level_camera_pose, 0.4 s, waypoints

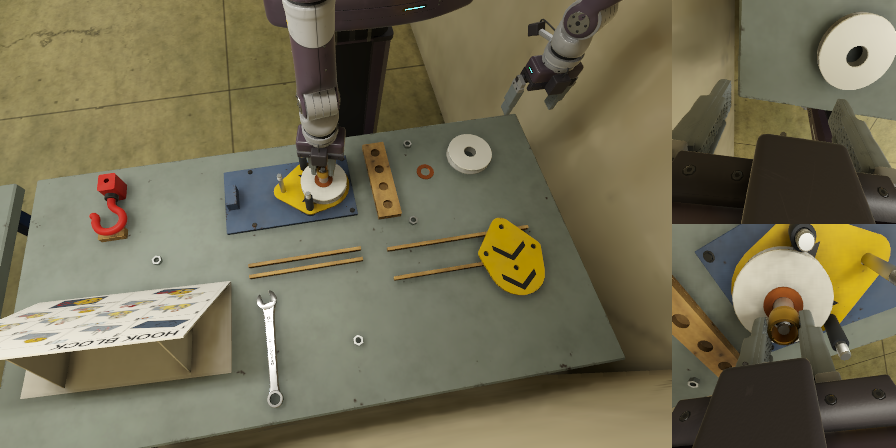R -33 718 451, 0 100 1, -100 0 9, 29. L 438 667 586, 0 100 -1, -99 0 -15, 94. Base. Camera 816, 0 92 40, 100 0 0
R492680363500600501400500509029 L609667397500600499401500485094 B500500500

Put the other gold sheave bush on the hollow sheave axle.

R492681363500600500400500509019
